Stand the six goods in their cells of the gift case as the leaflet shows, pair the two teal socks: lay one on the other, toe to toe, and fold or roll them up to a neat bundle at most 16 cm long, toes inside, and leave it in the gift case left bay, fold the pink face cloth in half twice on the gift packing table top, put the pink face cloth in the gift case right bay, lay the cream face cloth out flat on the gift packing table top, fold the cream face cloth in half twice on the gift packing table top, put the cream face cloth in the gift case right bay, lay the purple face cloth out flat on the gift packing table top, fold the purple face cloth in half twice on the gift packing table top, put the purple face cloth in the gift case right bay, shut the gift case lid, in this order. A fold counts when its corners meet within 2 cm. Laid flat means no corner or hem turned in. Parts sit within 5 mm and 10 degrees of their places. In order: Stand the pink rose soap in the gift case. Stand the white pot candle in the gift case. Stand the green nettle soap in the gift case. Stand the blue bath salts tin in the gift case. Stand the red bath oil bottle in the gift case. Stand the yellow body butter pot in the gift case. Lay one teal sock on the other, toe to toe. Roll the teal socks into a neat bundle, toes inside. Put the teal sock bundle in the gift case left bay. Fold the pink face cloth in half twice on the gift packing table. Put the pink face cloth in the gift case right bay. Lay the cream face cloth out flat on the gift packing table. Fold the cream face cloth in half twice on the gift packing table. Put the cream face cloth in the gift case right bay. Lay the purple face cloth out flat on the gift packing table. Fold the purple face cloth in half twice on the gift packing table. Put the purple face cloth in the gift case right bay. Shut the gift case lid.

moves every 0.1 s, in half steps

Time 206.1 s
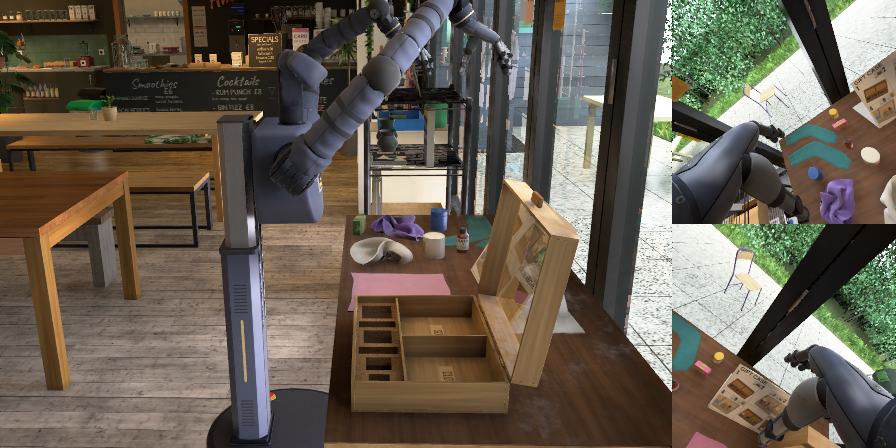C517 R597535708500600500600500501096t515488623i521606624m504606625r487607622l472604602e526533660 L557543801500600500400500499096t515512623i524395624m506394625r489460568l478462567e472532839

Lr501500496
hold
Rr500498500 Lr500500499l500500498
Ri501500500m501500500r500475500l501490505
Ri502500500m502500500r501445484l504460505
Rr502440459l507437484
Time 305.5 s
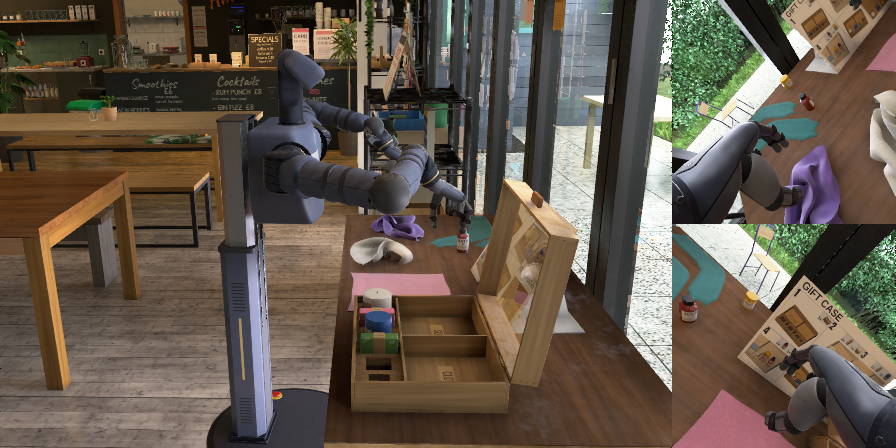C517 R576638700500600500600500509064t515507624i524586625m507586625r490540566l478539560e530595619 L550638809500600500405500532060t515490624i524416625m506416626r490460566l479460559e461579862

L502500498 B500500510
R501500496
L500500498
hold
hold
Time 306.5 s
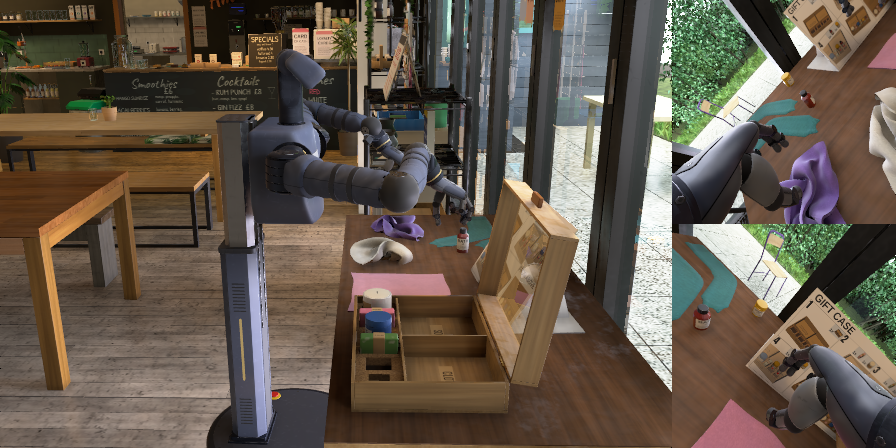C517 R578639707500600500599500514057t515512624i524583625m507584625r490540566l479539559e535596624 L549638811500600500405500532060t515490624i524416625m506416626r490460566l479460559e459579862

R521504573500486500500t500499500i500499500m500498500r500500501l500500501
R524504582500484500500
R523504585500482500500l500500501e532500569
R523504585500482498500e528496568
R525506586500484498500e524500567
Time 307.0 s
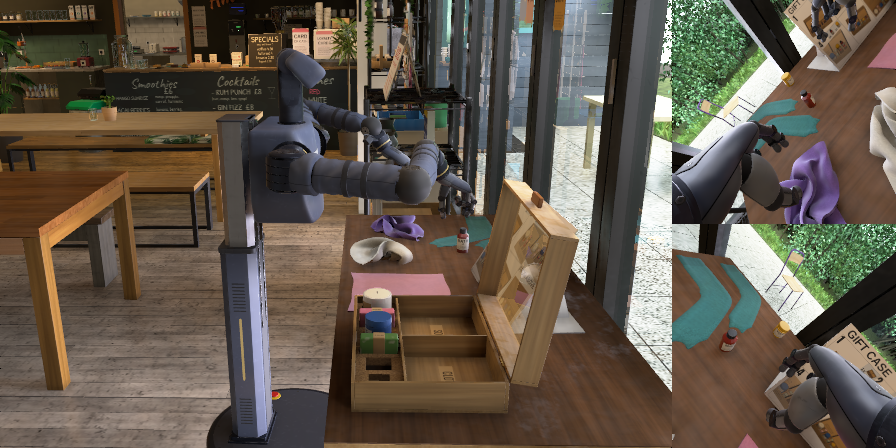C517 R585640731500600499595500531056t515511624i524582625m507582625r490540567l478539560e544596642 L549638811500600500405500532060t515490624i524416625m506416626r490460566l479460559e459578862

R525506586502484498500e521506573
R525504586502482498500e518502572
R525504586500482500500
R526508584500484500500
R524514582502484498500
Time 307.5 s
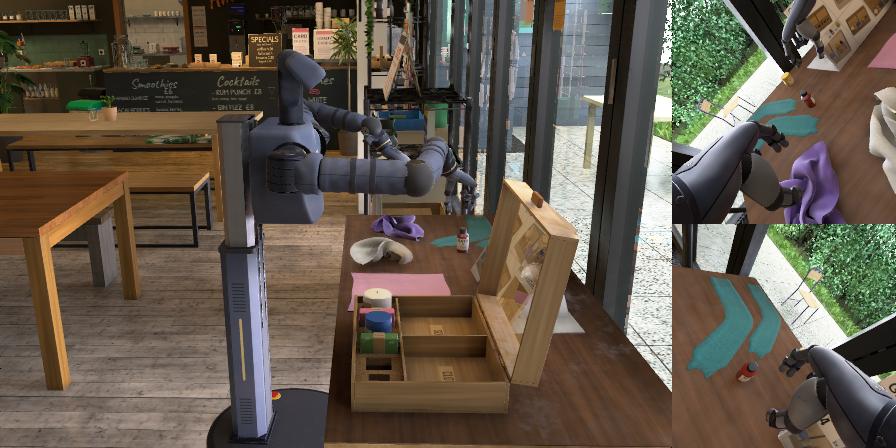C517 R592642754499600499589501545056t515511624i524582625m507582625r490540567l478539560e548597663 L549638811500600500405500532060t515490624i524416625m506416626r490460566l479460559e459579862

R524532571502488498500
R524550559500492498500
R521558540
R516554525
R510538514e496516520
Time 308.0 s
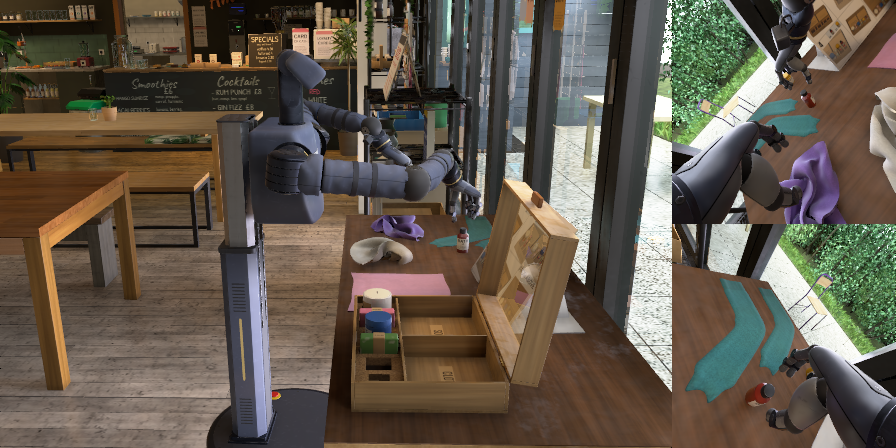C517 R597655767500600499587501550056t515511624i524582625m507582625r490540567l478539560e548604678 L549638811500600500405500532060t515490624i524416625m506416626r490460566l479460559e459579862

R504524509e498506512
R504512503
hold
hold
hold
R500508500t500504500i500496500m500496500
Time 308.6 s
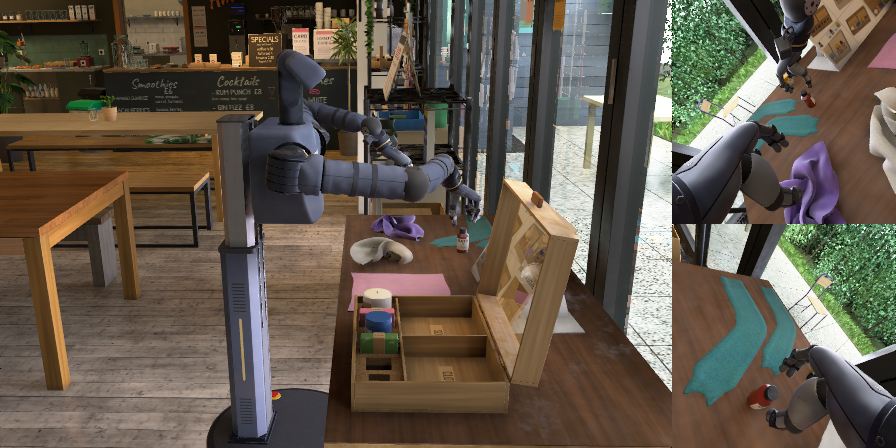C517 R598657768500600500587500550056t515511624i524582625m507582625r490540567l478539560e547605680 L549638811500600500405500532060t515490624i524416625m506416626r490460566l479460559e459579862

R500520500i500498500m500498500r500500499l501500499
R500534500t500503500i500497500m500497500l501500500
R500544500t500504500i500498500m500498500l500500499
R502546500t500510499i499495500m500495499r500500497l500500498
R502542500t500503500i500498500m500499500r501500500l500500499
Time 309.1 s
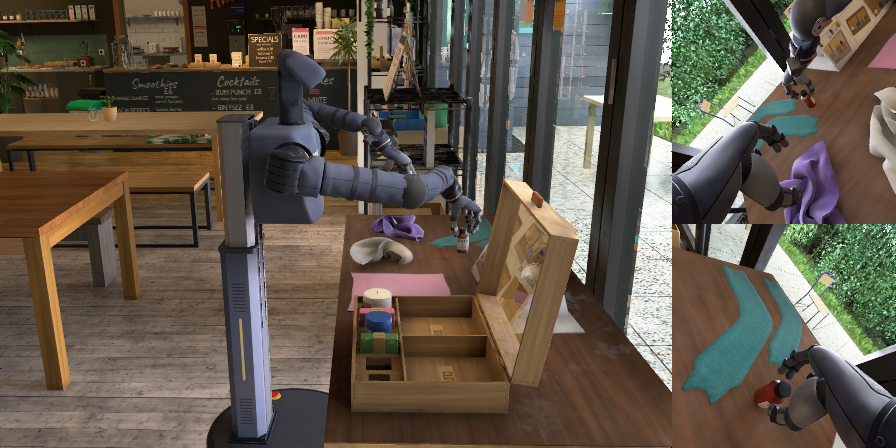C517 R598667768500600499587500550042t515520624i523577625m507577625r490540565l478539558e546610681 L549638811500600500405500532060t515490624i524416625m506416626r490460566l479460559e459579862

R500530500t500498500i500501500r500500501l500500501
R500520500t500494500i500502500
R500510498t500496500
hold
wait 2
Rt500509500i500492500m500492500
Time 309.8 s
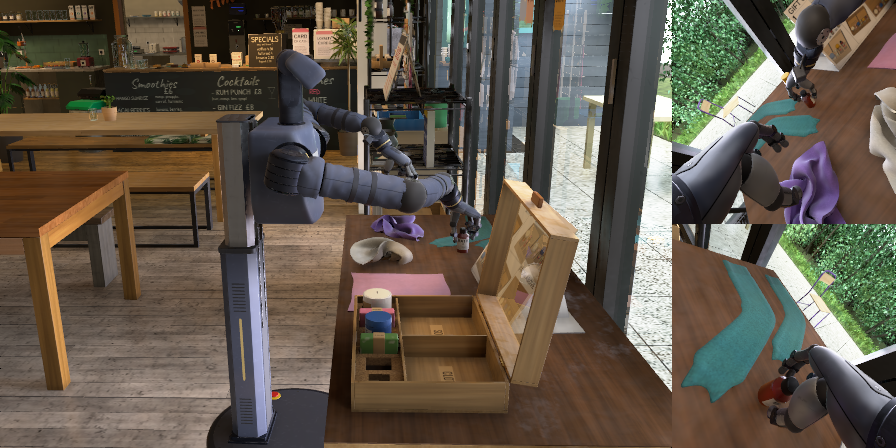C517 R598671768500600500587500550048t515515624i523578625m507578625r490540566l478539560e546613682 L549638811500600500405500532060t515490624i524416625m506416626r490460566l479460559e459579862

Rt500512500i500488500m500488500
Rt500512500i500488500m500488500
Rt500502500i500500499m500500499r500500499l501500499
R500500500t501507498i500500499m500500498r500500497l501500498
Rt501513497i499498499m499498498l501500497
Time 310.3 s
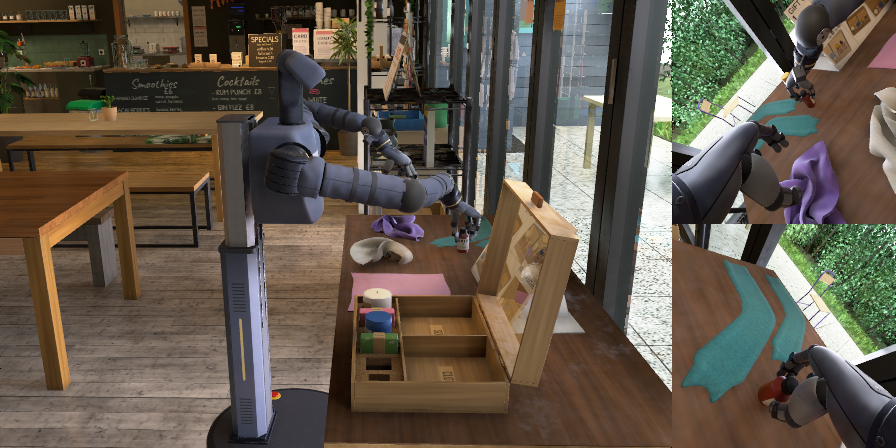C517 R598671768500600500587500550034t515522625i524571625m507571625r490540565l479539559e546613682 L549638811500600500405500532060t515490624i524416625m506416626r490460566l479460559e459579862

Ri499496499m499496499r500500497
Rt500512498i499492499m500492499r500500497l501500497
Ri499491498m500492498r500500497
Rm500492498r500500497l501500498
Rt501513497r500500497l500500498
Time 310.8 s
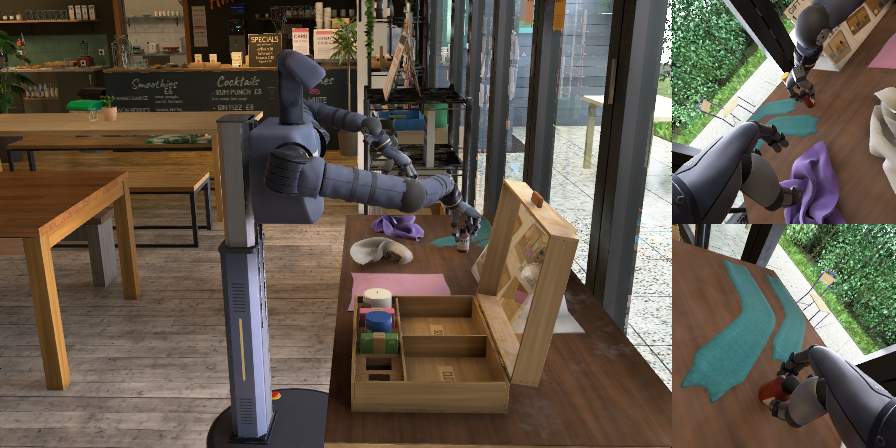C517 R598671768500600500587500550031t515524624i523570625m506570625r490540561l479539555e546613682 L549638811500600500405500532060t515490624i524416625m506416626r490460566l479460559e459579862

R500492500i500494499l500500498 Lt500504500i500496500m500496500
R500482500r500501497l500500498
R500464500
R500448498e507466493
R500430498i499493499r499501499l500501499
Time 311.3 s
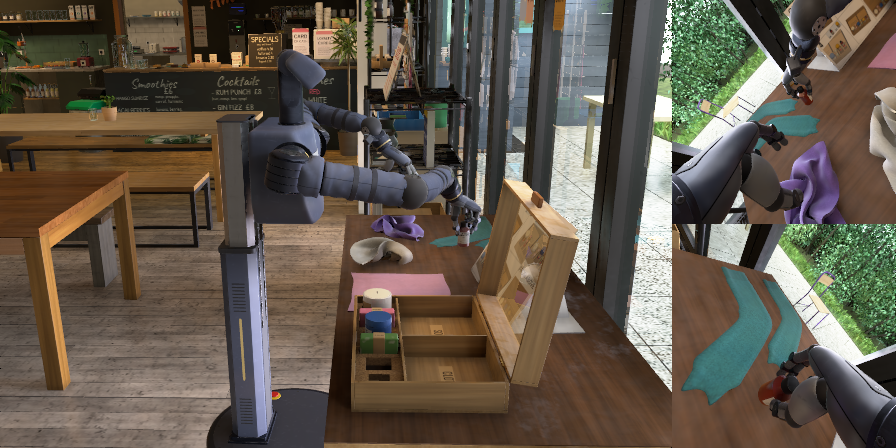C517 R598664768501600500587500550031t515524624i524570625m506570625r490541557l479539552e547609681 L549638811500600500405500532067t515494624i524412625m506412626r490460566l479460559e459579862

R498418498
R494416489
R491424470500502502500m500494498r500501499l500501499
R485444449502504502500e506466442
R478466429502504500500
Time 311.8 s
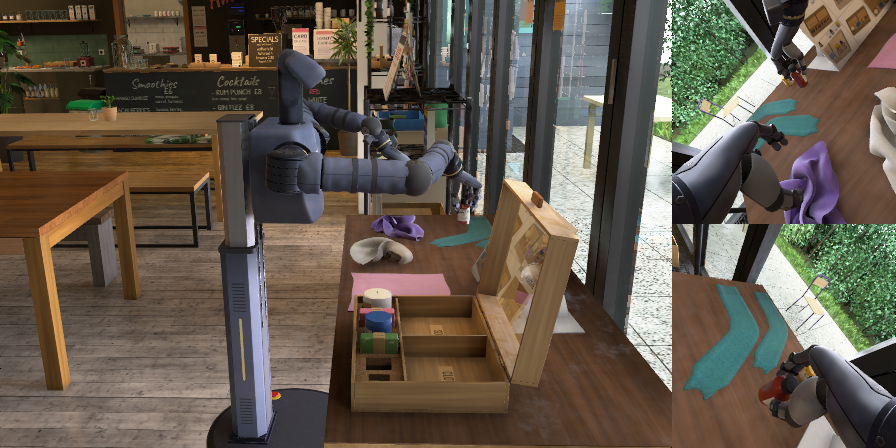C517 R597646764500600500587500549031t515524624i524570625m506570625r490542557l478541551e549599673 L549638811500600500405500532067t515494624i524412625m506412626r490460566l479460559e459579862

R474484416500504500500 L505498495
R475494414500506500500 L516500491
R475496414500506502500 L533502484
R475498414498506502500 L549504474
R477498415e478492417 L565506467
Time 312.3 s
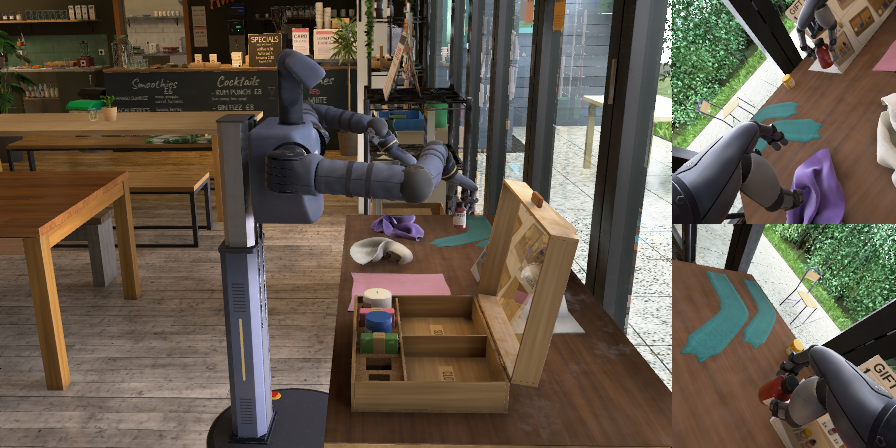C517 R589642739501600500590499544031t515524624i524570625m506570625r490542556l478541551e546598650 L556639807500600500405500532067t515494624i524412625m506412626r490460566l479460559e469584864

R475496414500504502500 L574506460500498500500
R475494414500506502500 L581504458
R475496414500506502500 L583504456
R475496414500506500500 L583504456
R472496416500506500500 L583506458500498498500
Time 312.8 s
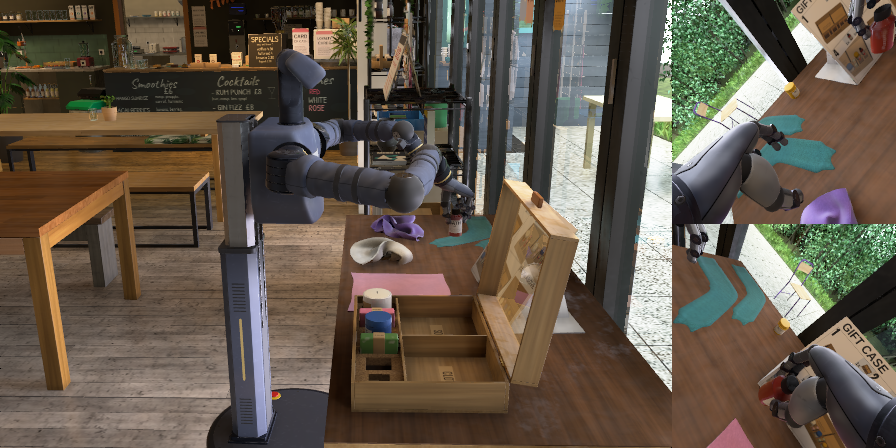C517 R583641716501600500592499539031t515524624i524570625m506570625r490542556l478541551e537598628 L577640796499600499405500531067t515494624i524412625m506412626r490460566l479460559e498600861

R472496416500504502500e452494430 L583506458
R475494414500504502500e446490429 L583506456
R475494414500506500500e441492432 L583506456e582524452
R472496416498506500500e438496438 L581506458
R474494416500506502500e433496441 L583502458500498498500
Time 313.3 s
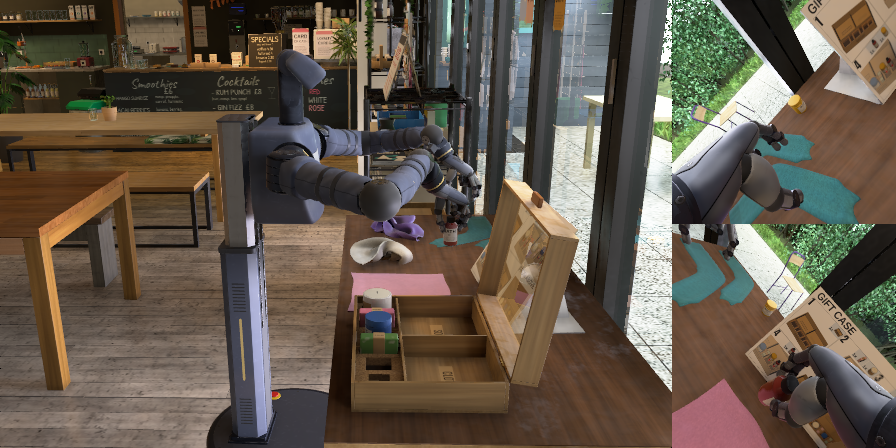C517 R575639693501600500594499535031t515524624i524570625m506570625r490542556l478541551e521596609 L600642784500600500405500530067t515494624i524412625m506412626r490460566l479460559e521609849

R474494416500504502500e427496442 L583506458
R475496422500504500500e430492451 L583506458500498498500
R479498433500504500500 L583506458
R486496451 L583506458
R492494468498502500500 L585504458500498498500
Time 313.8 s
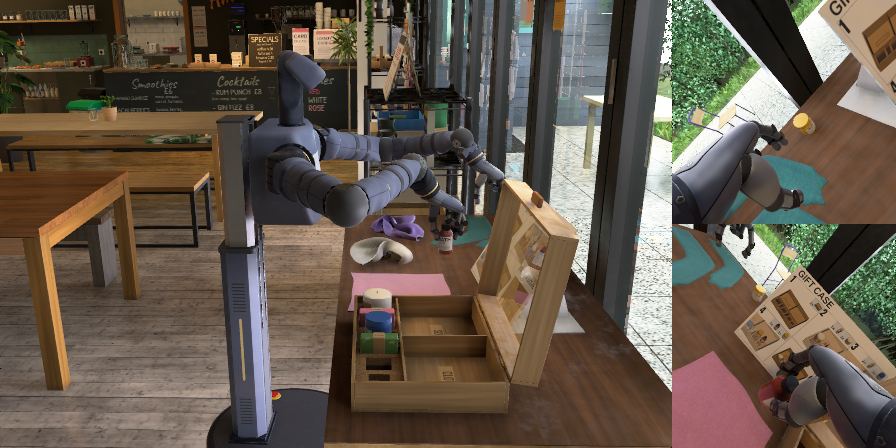C517 R570639675501600500595499531031t515524624i524570625m506570625r490542556l478541551e504595597 L621643773499600500404499529067t515494624i524412625m506412626r490460566l479460559e539612830

R493498482498502502500 L581512458
L579522457
L573536456
L565548455
L554550459
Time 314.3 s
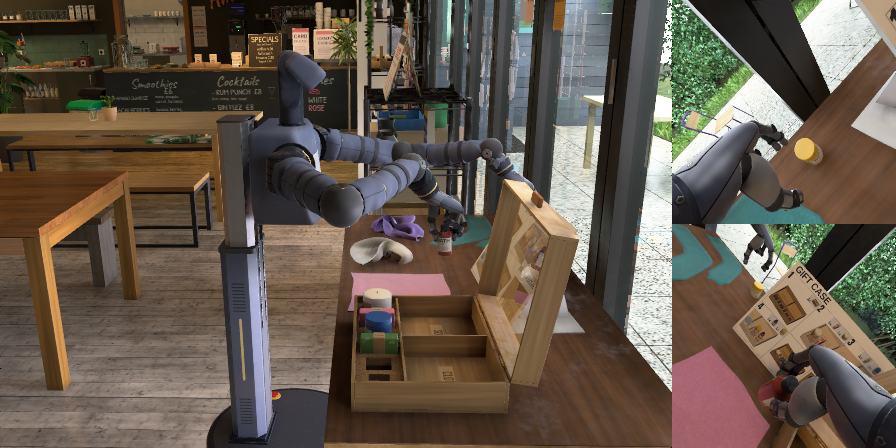C517 R569638671500600499595500530031t515524624i524570625m506570625r490542556l478541551e502595596 L643651760499600500404499528067t515494624i524412625m506412626r490460566l479460559e551612807

L544544467
L534534478
L523522486
L514512492
L506506499
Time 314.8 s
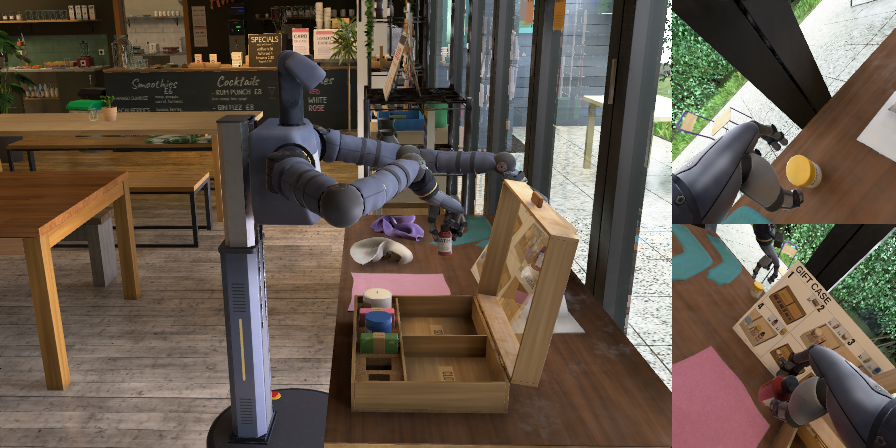C517 R569638671500600499595500530031t515524624i524570625m506570625r490542556l478541551e502595596 L651659754499600500404499528067t515494624i524412625m506412626r490460566l479460559e555612792

hold
hold
hold
hold
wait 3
L500506502t500497500i500501500m500501500
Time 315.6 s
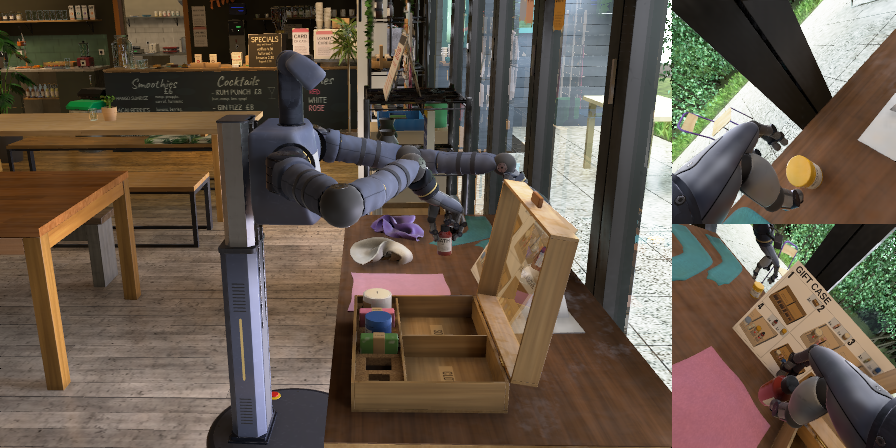C517 R569638671500600499595500530031t515524624i524570625m506570625r490542556l478541551e502595596 L651659754500600500404500528067t515494624i524412625m506412626r490460566l479460559e555612792

L500514502t501492500i500503500m500504499r500500499l500500499
Ri498492498m501495499r500501499l500501500 L498526500t500497500i500501500m500501499r499500500l500501500
L500534500t500492500i500504500m500504499r500500499l500500499e497506493
L500538500t500502500i500502500m500501500r500500501l500500501
L500534500
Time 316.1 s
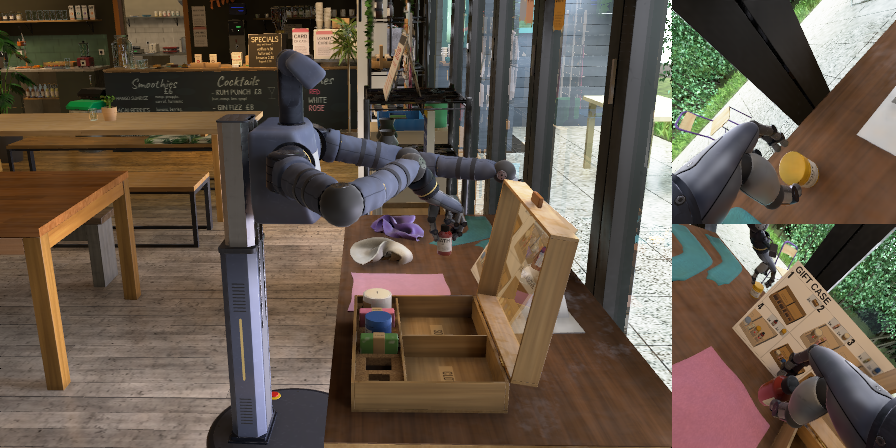C517 R569638671500600499595500530031t515524624i523570625m507570625r490543556l478542551e502595596 L651667754500600500404500528056t515487624i524416625m506416625r490460565l479461559e554614791

L498528500
L500516500
hold
hold
hold
Lt500491500i500508500m500508500
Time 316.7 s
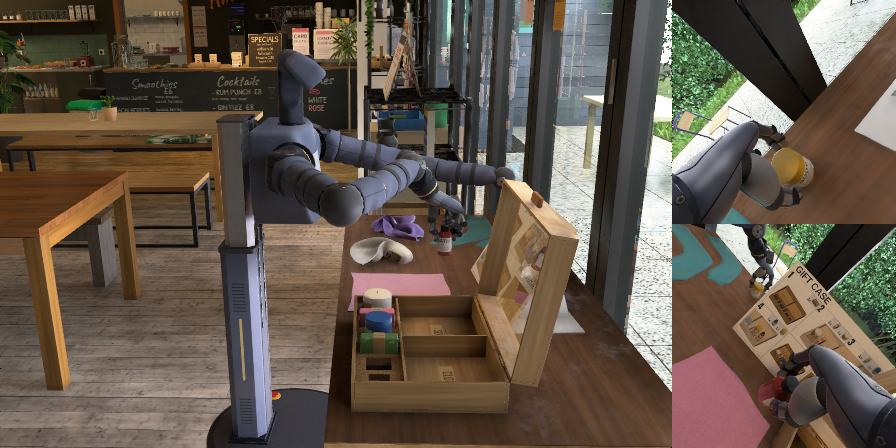C517 R569638671500600499595500530031t515524624i523570625m507570625r490543556l478542551e502595596 L651671754500600500404500528060t515491624i524416625m506415625r490460566l479461560e554615789

Lt500488500i500512500m500512500
Lt500498500i500504500m500505500
Lt500497500i500500499r500500499l500500499
Lt500492499i499501499m500500499r500500497l500500497
Lt501484498i499507499m500506499l501500497
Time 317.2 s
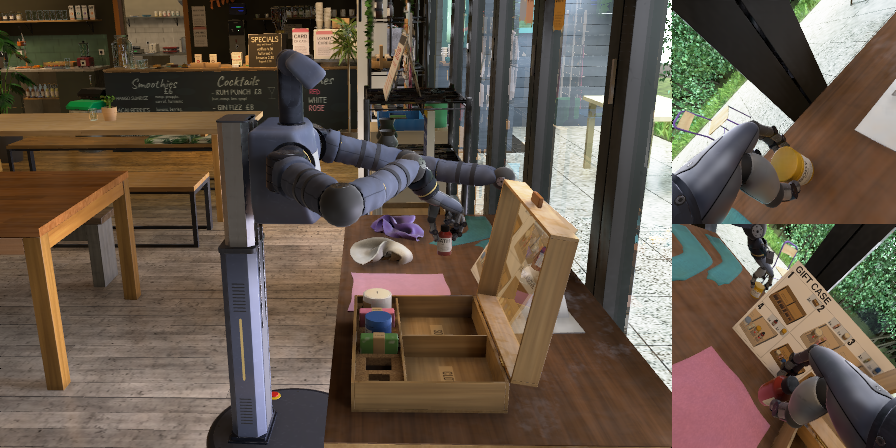C517 R569638671500600499595500530031t515524624i523570625m507570625r490543556l478542551e502595596 L651671754500600500404500528046t515483624i524422625m506422625r490460565l478461559e554615789

Lr500500497
Lt501487498i500509499m500507499r500500497l501499498
Lt501487498i500509499m500507499l501500498
Lr500500497l500500498
Li499508499r500500497l500500498
L500494500
